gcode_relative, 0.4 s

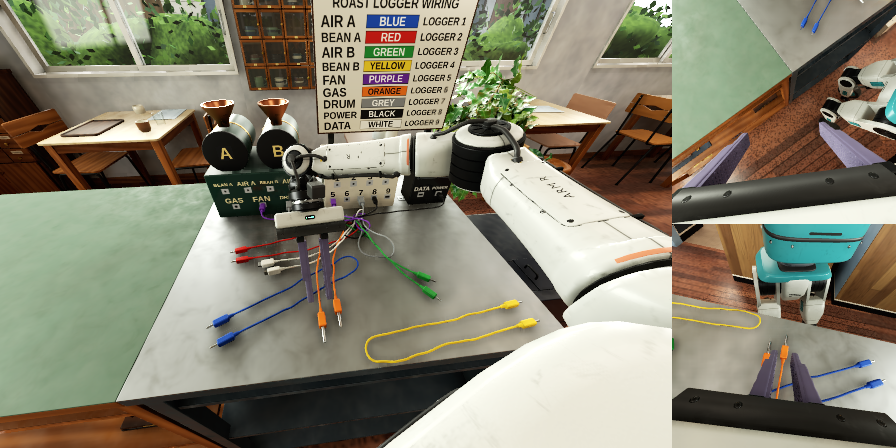R 395 -143 896, -59 18 -79, 30 95 0, 25. L 327 392 1021, 16 -20 -97, -77 -64 0, 128. Base. Head -29 40. Camera 144 -41 1302, 67 -37 -64, -49 -87 0

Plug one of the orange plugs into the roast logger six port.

T1 G91 G1 X-17.8 Y5.8 Z-28.5 A0.0 B0.0 C0.0 S24.8
